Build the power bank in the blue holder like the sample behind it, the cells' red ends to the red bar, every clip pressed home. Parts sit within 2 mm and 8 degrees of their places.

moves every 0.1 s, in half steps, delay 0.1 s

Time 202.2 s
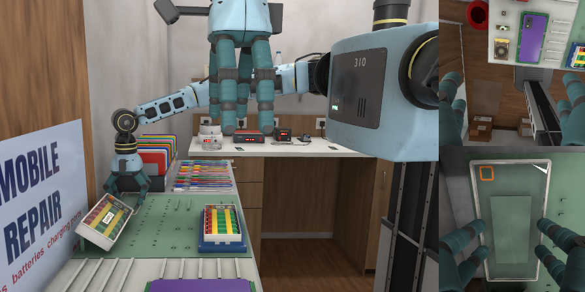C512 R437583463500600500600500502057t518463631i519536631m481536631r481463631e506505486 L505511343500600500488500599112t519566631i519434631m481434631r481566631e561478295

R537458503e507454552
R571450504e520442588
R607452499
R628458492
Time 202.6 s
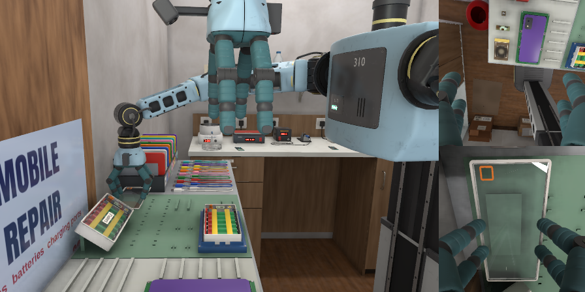C512 R441578463500600500600500502057t518463631i519536631m481536631r481463631e508499494 L505511342500600500488500599112t519566631i519434631m481434631r481566631e561478295

R635468471
R632478449
R623486426
R615492413
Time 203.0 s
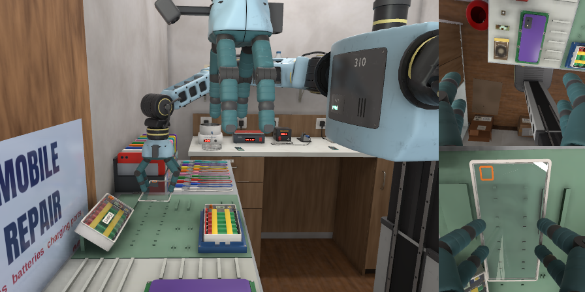C512 R464572458499600500600501502057t518463631i519536631m481536631r481463631e515491510 L505510343500600500488500599112t519566631i519434631m481434631r481566631e561478295

R612496406
R612496404e484488470
R612496404e478488457
R610496406e474490445
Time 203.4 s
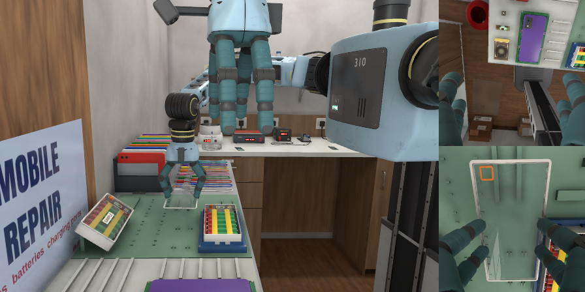C512 R480571444499600500600501502057t518463631i519536631m481536631r481463631e514490508 L505511343500600500488500599112t519566631i519434631m481434631r481566631e561478295

R604496409
R595498416
R574504437
R549512459
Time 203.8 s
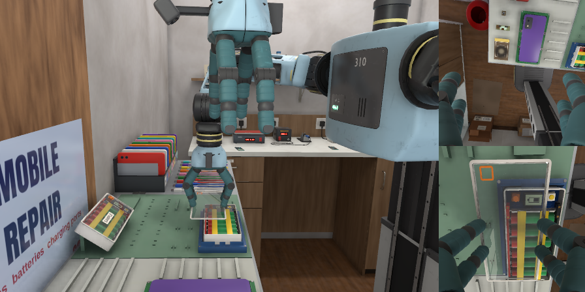C512 R497571429500600500600500502057t518463631i519536631m481536631r481463631e510488499 L505511342500600500488500599112t519566631i519434631m481434631r481566631e561478295

R526512480
hold
hold
hold
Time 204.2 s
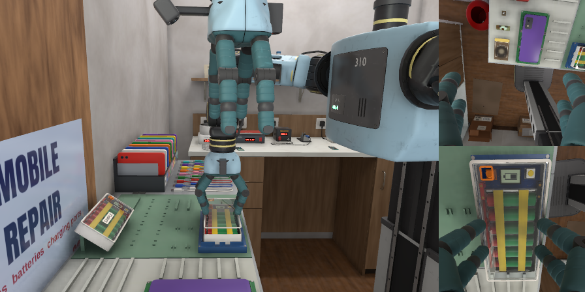C512 R503573423500600500600500502057t518463631i519536631m481536631r481463631e508489494 L505511342500600500488500599112t519566631i519434631m481434631r481566631e561478295

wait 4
R500500502
hold
hold
hold
R502502502
R502508502
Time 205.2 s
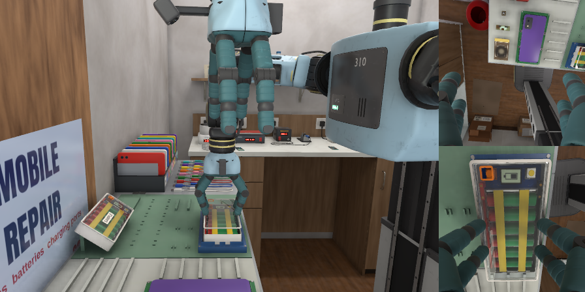C512 R502573423500600500600500502057t518463631i519536631m481536631r481463631e508489494 L505511342500600500488500599112t519566631i519434631m481434631r481566631e561478295

R502512500502500500500
R502512500
R502512500
R502510502
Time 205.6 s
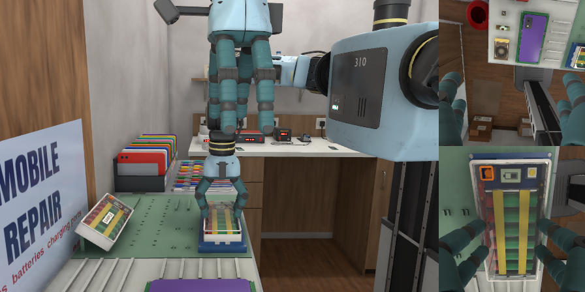C512 R502574423501600500600499502057t518463631i519536631m481536631r481463631e508490493 L505511342500600500488500599112t519566631i519434631m481434631r481566631e561478295

R502508502
hold
hold
hold
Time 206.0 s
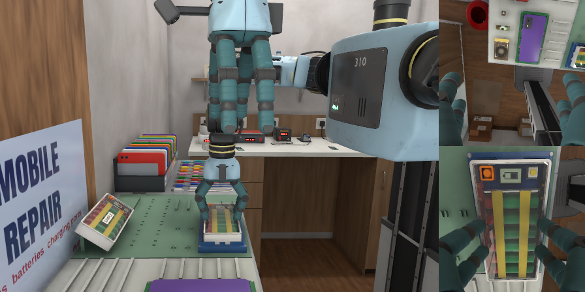C512 R502576423500600500600500502057t518463631i519536631m481536631r481463631e508491493 L505511343500600500488500599112t519566631i519434631m481434631r481566631e561478295

R502508502
R502516500
R502522500
R502528500
R502528500
hold
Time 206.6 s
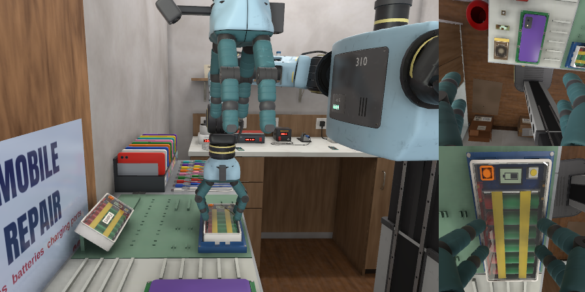C512 R502576423500600500600500502057t518463631i519536631m481537631r481463631e508491493 L506510343500600500488500599112t519566631i519434631m481434631r481566631e561478295

R502522500
R502514500
R502508500
R502504500
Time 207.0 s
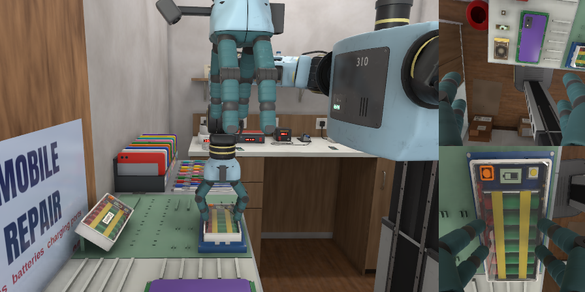C512 R502576423500600500600500502057t518463630i519537631m481537631r481463631e508491493 L505511343500600500488500599112t519566631i519434631m481434631r481566631e560478295

R502502500
hold
hold
Rt500512499m500481497
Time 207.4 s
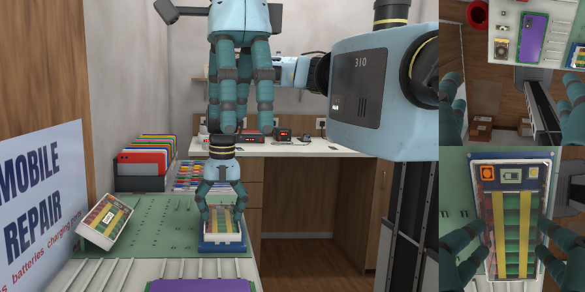C512 R502576423500600500600500502057t518463631i519537631m481537631r481463631e508491493 L505511343500600500488500599112t519566631i519434631m481434631r481566631e561478295

Rt500508500i500487499m500487499r500513499
Rt500500501i500498500m500498500r500502500
Rt500494500i500505500m500505500r500495500
R502502500500500500500t500493500i500507500m500507500r500493500
Rt500493500i500508500m500508500r500492500
Rt500495500i500507500m500507500r500493500
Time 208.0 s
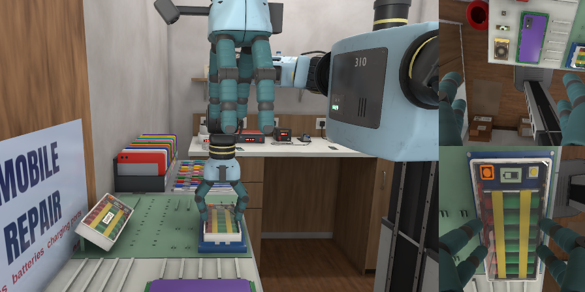C512 R502576423500600501600500502065t518458631i519540631m481540631r481461631e508491493 L505511342500600500488500599112t519566631i519434631m481434631r481566631e561478295

Rt500499500i500505500m500506500r500494500
R502500502r500496500
R502488502t500501500i500500499r500499500
R503472506t500501500i500499500m500501500r500502500
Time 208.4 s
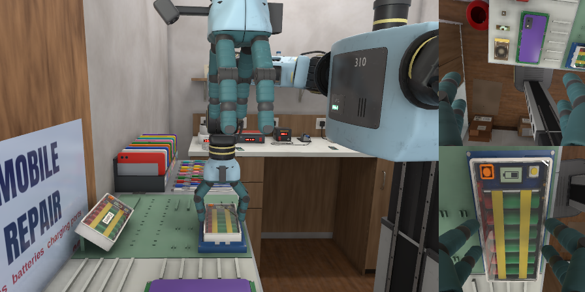C512 R502576423500600501600500502073t518456631i519545631m481546631r481454631e508491493 L505511342500600500488500599112t519566631i519434631m481434631r481566631e561478295

R499448520t500499500i500501500m500501500r500500501
R498432543t500494500i500505500m500504500r500496500e521464548
R492430576t500491500i500508500m500507500r500492500e537464576
R490436604e555466601
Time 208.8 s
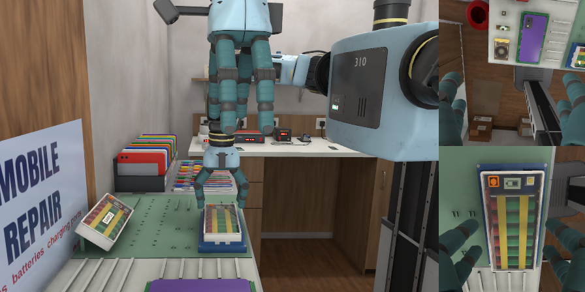C512 R502566428500600500600500502081t518451631i519549631m481549631r481452631e511486500 L505511342500600500488500599112t519566631i519434631m481434631r481566631e561477295

R488446617
R488452615
R490464590500498500500
R495474563
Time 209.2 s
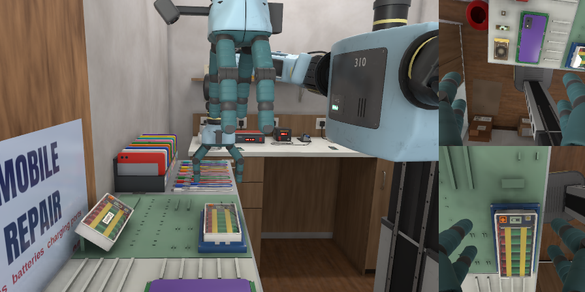C512 R500558447500600500600500502089t518447631i519552631m481553631r481448631e522484517 L505510343500600500488500599112t519566631i519434631m481434631r481566631e561478295

R499486535
hold
R501498504
hold
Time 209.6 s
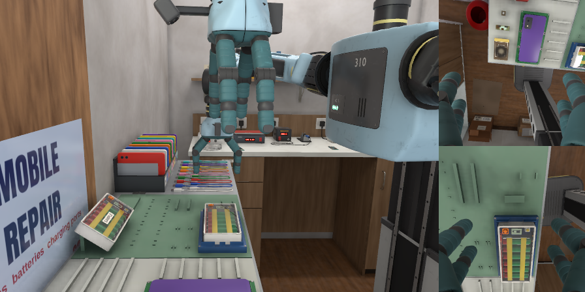C512 R499556451500600500600500503089t518447631i519553631m481553631r481448631e525484521 L505511343500600500488500599112t519566631i519434631m481434631r481566631e561478295

hold
hold
hold
hold
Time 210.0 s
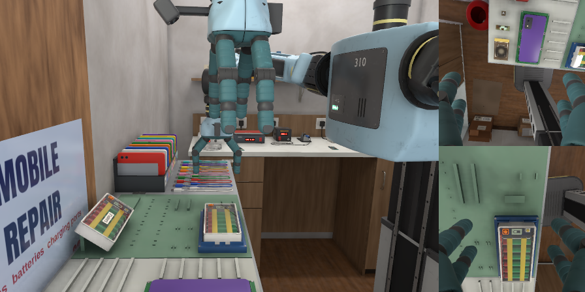C512 R499556451500600500600500503089t518447631i519553631m481553631r481448631e525484521 L505511343500600500488500599112t519566631i519434631m481434631r481566631e561478295

hold
hold
hold
hold
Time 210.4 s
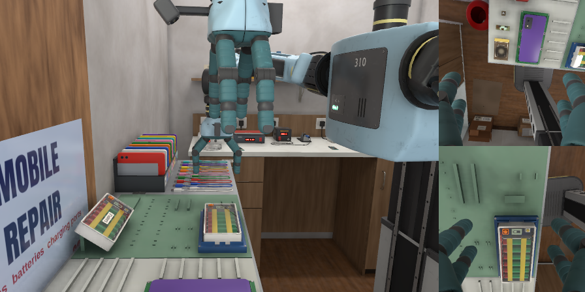C512 R499556451500600500600500503089t518447631i519553631m481553631r481448631e525484521 L505511343500600500488500599112t519566631i519434631m481434631r481566631e561478295

done
